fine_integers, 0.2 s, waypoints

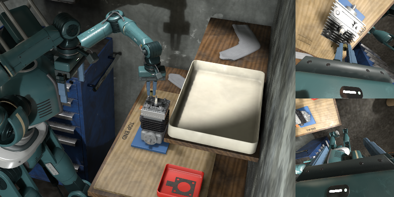R 311 -167 527, 0 0 -100, 0 -100 0, 110. L 442 284 234, 1 0 -100, -93 -36 -1, 13. Base. Camera 799 -1071 1240, -21 77 -60, 96 29 3
31070,-16651,52703,-31413,9,-7,11000,44163,28411,23425,-25887,17697,-134,1287,0,0,0

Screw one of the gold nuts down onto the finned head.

31108,-16649,52708,-31414,7,-5,11000,44062,28566,22310,-25845,17735,-135,43,6,22,-6
